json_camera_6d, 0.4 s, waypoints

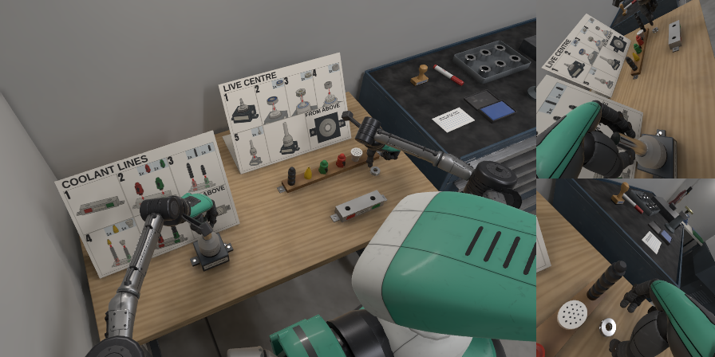R 352 -62 1337, 1 63 77, 82 -45 35, 49, tips 15 15 125, 24 78 125, 6 79 125, -10 41 66, -21 39 60. L -164 125 1080, 1 64 77, -48 68 -56, 12, tips 12 -33 123, 25 -59 125, 7 -61 125, -10 -40 59, -21 -40 53. Base. Camera 1932, -1 -63 -78
{"right": {"position": [0.352, -0.062, 1.337], "rotation": [-0.570, -0.631, 0.527, 0.821, -0.446, 0.355], "gripper": 0.049, "thumb": [0.015, 0.015, 0.125], "index": [0.024, 0.078, 0.125], "middle": [0.006, 0.079, 0.125], "ring": [-0.010, 0.041, 0.066], "little": [-0.021, 0.039, 0.060]}, "left": {"position": [-0.164, 0.125, 1.080], "rotation": [0.878, 0.366, -0.310, -0.479, 0.677, -0.559], "gripper": 0.012, "thumb": [0.012, -0.033, 0.123], "index": [0.025, -0.059, 0.125], "middle": [0.007, -0.061, 0.125], "ring": [-0.010, -0.040, 0.059], "little": [-0.021, -0.040, 0.053]}, "base": [0.000, 0.000, 0.000]}

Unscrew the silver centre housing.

{"right": {"position": [0.352, -0.062, 1.337], "rotation": [-0.570, -0.631, 0.526, 0.821, -0.447, 0.355], "gripper": 0.049, "thumb": [0.015, 0.015, 0.124], "index": [0.024, 0.078, 0.125], "middle": [0.006, 0.079, 0.125], "ring": [-0.010, 0.041, 0.066], "little": [-0.020, 0.039, 0.060]}, "left": {"position": [-0.162, 0.123, 1.079], "rotation": [0.974, -0.182, 0.137, 0.227, 0.755, -0.615], "gripper": 0.000, "thumb": [0.021, -0.052, 0.116], "index": [0.022, -0.049, 0.121], "middle": [0.006, -0.052, 0.121], "ring": [-0.010, -0.041, 0.057], "little": [-0.021, -0.041, 0.051]}, "base": [0.000, 0.000, 0.000]}
